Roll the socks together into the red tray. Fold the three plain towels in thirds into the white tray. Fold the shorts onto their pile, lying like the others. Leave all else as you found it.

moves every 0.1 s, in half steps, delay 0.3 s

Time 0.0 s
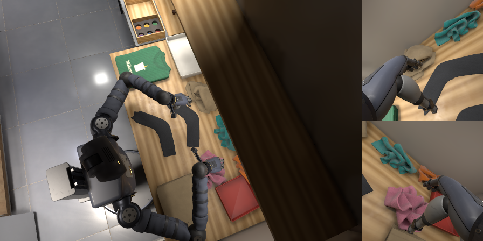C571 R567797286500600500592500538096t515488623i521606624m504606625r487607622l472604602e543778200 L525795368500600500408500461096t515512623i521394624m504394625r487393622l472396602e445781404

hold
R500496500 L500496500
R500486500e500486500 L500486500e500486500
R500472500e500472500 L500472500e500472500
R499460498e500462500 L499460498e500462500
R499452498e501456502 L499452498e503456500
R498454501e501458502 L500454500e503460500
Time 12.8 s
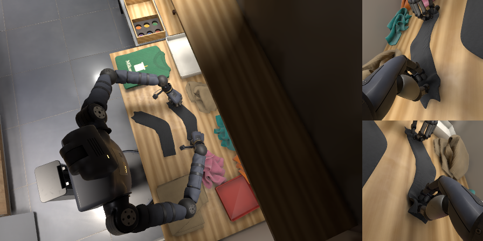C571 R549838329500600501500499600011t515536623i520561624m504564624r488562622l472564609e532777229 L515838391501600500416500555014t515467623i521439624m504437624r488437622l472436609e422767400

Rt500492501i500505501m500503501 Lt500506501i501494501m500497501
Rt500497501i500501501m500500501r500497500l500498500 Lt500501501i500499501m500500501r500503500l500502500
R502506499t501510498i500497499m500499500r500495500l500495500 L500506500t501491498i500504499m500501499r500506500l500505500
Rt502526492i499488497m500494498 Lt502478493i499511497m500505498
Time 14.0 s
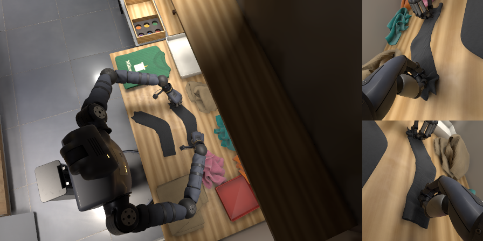C571 R549838329500600500500500600000t516553616i521558623m504556621r488560622l472562609e532777229 L516838391500600500416500555000t517453619i522440624m504442622r488440622l472438609e422767400

Rt500495501i500506501m500503501 Li499515495m500504499r500502500l500502500
Rt499495501 Lt502485493i499515495r500502500l500502500
Rt499501501i500499501m500498501r500496500l500496500 Lt502482491i499517493m500505498l500502500
R500504500t499503500i500496500m500496500r500494500l500494500 Lt504474485i499522491m501507497r500502500
R500502500500500500500t500504499i500497499m500499500 L502500499t504473484i499523490m501508497
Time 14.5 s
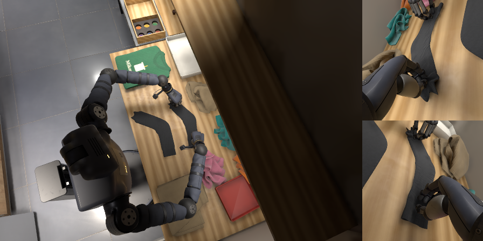C571 R549837329500600500500500600012t516534624i521561625m504562625r488563622l472565609e532777229 L515838391500600500416500555000t516453620i521440625m504444623r488444622l472442609e422767400

R502500499t502519493i499489496m500495498r500494500l501494500 L503496497t504473484l500501500
R502496499t503524490i499487495m500494497 L502494496i496522490m500509496r500501500l500502500
R502492499502500499500t502513494i500493497m500496498r500499500l500499500 L502492496t507474484i502524490r500501500
R500488497t501496501i500501500m500503501r500505500l500505500 L503490495r500502500
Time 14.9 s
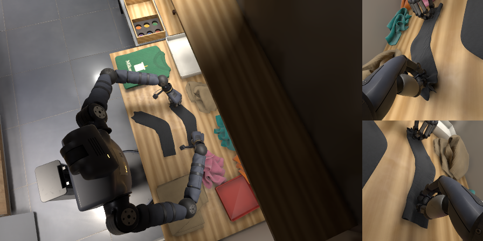C571 R549837329500600500500500600005t515538624i521558625m504559625r488557622l472559609e532777229 L516838391500600500417500555000t514451619i520441625m504444624r488446622l472444609e422767400

R500490497503500500500t500482504i500510501m500511502r500508499l500508500 L503490495t507473483m502510495
R500494500t500486504i500506501m500507502 L502492493i501525489m502510496l500501500
R500498500t499482502i500512501m500511501r500510500l500511500 L502492493
R500498497t500495500i500503500m500502500r500505500l500504500 L503492492m501511495
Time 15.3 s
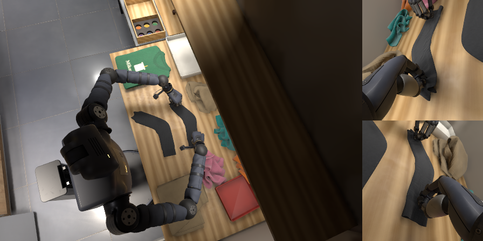C571 R549836329500600501500499600000t515546621i521556624m504555623r488556622l472558609e532776228 L516836390500600500417500555000t513451620i519441625m503444624r488447622l472445609e422766400

Rt500490500i500509500m500509500r500511500l500510500 L503492492t506472483r500501500
R500500497503502500500t500498500i500502500m500502500r500503500l500503500 L503494492l500501500
R500500497t500490500i500510500m500510500r500510500l500510500 L503494492
R499502496t500497500i500502500m500502500r500502500l500502500 L505494490t506472482
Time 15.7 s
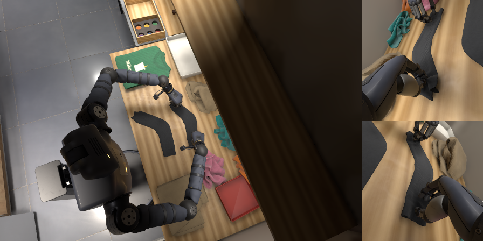C571 R549835328500600502500498600024t515528624i521566625m504567625r488566621l473568610e533776227 L517834389500600500416500555000t514451620i521442626m504444625r488448622l472446609e422766401

R499500496t500490500i500510500m500509500r500509500l500509499 L505494490
R499500496t500497500i500502500m500502500r500502500l500502499 L502496490
R500500497t500492500i500507500m500507500r500507500l500507500 L502496490
R500502497r500505500 L504498489
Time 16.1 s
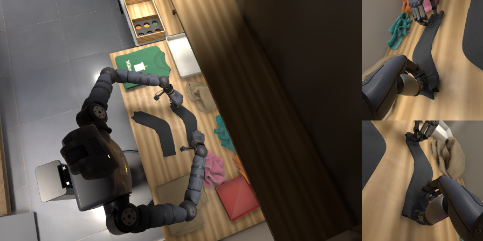C571 R549835328500600503501497600039t515520624i521574625m504574625r488575621l472576610e532776226 L518833387500600500416500555000t514451620i521441626m504443625r488449622l472447609e422766401

R499506496i500504500m500504500l500504500 L505500490
R499508496 L503500492
R499508498 L502500493
R499506498 L502500496
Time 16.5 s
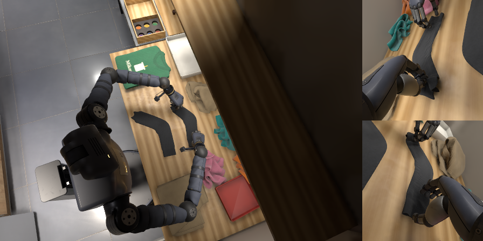C571 R549835327500600503501497600054t515512624i521581625m504581625r488582622l472584610e532776225 L518832385500600500416500555000t514451620i521441626m504443625r488449622l472447609e423766401

L500500497
hold
hold
hold
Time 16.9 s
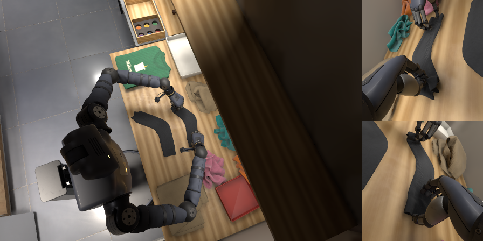C571 R549837327500600503501497600055t515511624i521582625m504582625r488583621l472585609e532777225 L519832384500600500416500555000t514451620i521441626m504443625r488449622l472447609e423766400

R502502499
R500504500
R500508500
R500508500
R500508500
R500510500
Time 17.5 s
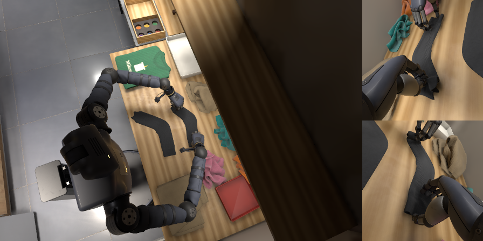C571 R549837326500600503501497600055t515511624i521582625m504582625r488583621l472585609e532777225 L519832384500600500416500555000t514451620i521441626m504443625r488449622l472447609e423766400

hold
Ri500501500m500501500
Rt501506500i500498500m500499500r500493500l500494500
Rt501519498i500491499m500496499
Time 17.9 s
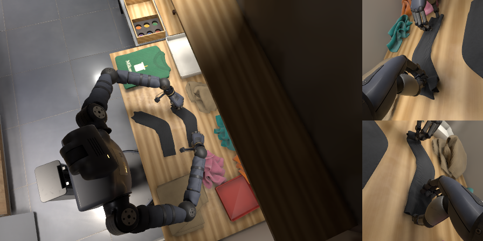C571 R549838327500600503501497600056t515511624i521582625m504582625r488583621l472585609e532777226 L519832384500600500416500555000t514451620i521441626m504443625r488449622l472447609e423766400

Rt502531495i500485498m500492499r500495500
Rt503533492i500483497m500490498r500497500l500497500
Rt502521494i500486498m500490499r500494500l500494500
R500506497500500500500t500503500i500493500m500493500r500491500l500491500
R500506497t499492504i500499501m500496501r500491500l500491500
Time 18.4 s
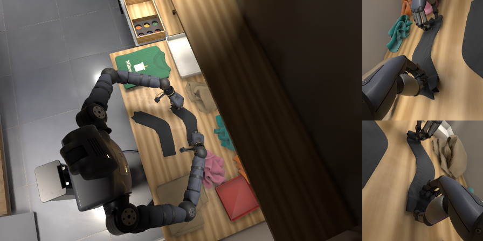C571 R549838327500600503501497600034t515527623i521574625m504578624r488577622l472579609e532778226 L519832384500600500416500555000t514451620i521441626m504443625r488449622l472447609e423766400

R500508497t499490504m500498501r500493500l500493500
Rt499492503i500501501m500498501r500495500l500495500
R502510496t499494502i500502501m500499501
Rt499496502i500503501m500500501r500499500
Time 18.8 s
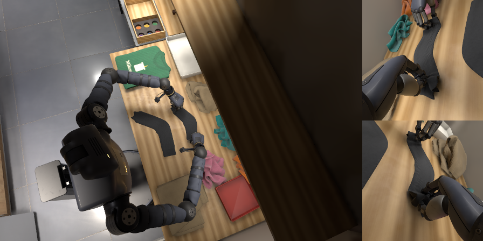C571 R549838327500600504501496600008t517542620i521563623m504568624r488568622l472570609e532778225 L519832384500600500416500555000t514451620i521441626m504443625r488449622l472447609e423766400

Rt499493502i500506502m500503501r500504500l500504500
Rt499488502i500510502m500506501r500509500l500509500
Rt499486502i500510501m500507501r500510500l501511500
Rt499486502i500510501m500507501r500507500
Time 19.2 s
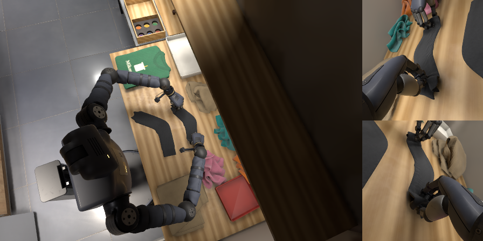C571 R549838327500600504501496600015t516534623i521563624m504567624r488563622l472565609e531778225 L519832384500600500416500555000t514451620i521441626m504443625r488449622l472447609e423766400

Rt500486501i500508500l500503500
R499512496t500486501m500504500
Rt500486501
Rt500498501i500501500m500501500r500496500l500496500
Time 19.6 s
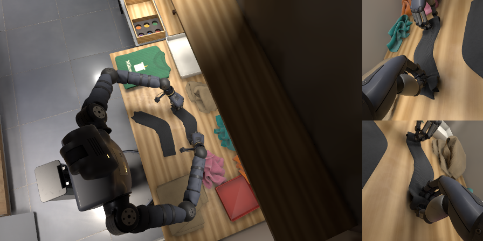C571 R549838327500600504501496600031t515527624i521573625m504573625r488574622l473576609e532778226 L519832384500600500416500555000t514451620i521441626m504443625r488449622l472447609e423766400

R500510494t501514498i500493499m500495499
Rt503529491i500484497m500491498
Rt505541483i500478495m500488497
Rt499488503i500502502m500500502r500501500l500501500
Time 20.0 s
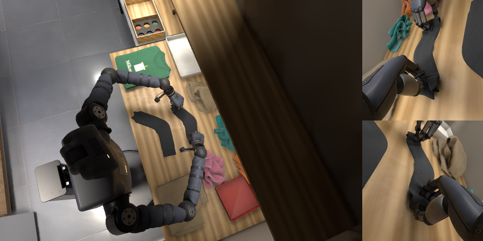C571 R549838327500600503501497600039t515522624i521576625m504576625r488572622l472574609e532778226 L519832384500600500416500555000t514451620i521441626m504443625r488449622l472447609e423766400

R500508497t497473508i500510503m500505503
Rt497469508i500512503
Rt499487502i500511502m500506502
Rt500490501
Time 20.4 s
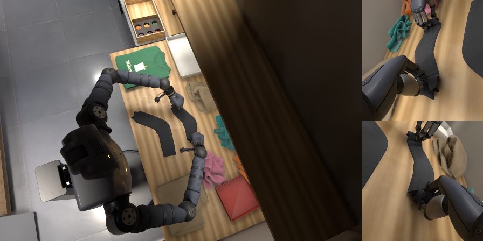C571 R549838327500600503501497600002t517547617i521563623m504566623r488570622l472573609e532778225 L519832384500600500416500555000t514451620i521441626m504443625r488449622l472447609e423766400

Rt500491501
Rt500502500i500497500m500499500r500495500l500495500
R500512494t501518496i500489497m500495498
Rt503533489i500481495m500490497
Rt504538483i500479493m500489496r500498500
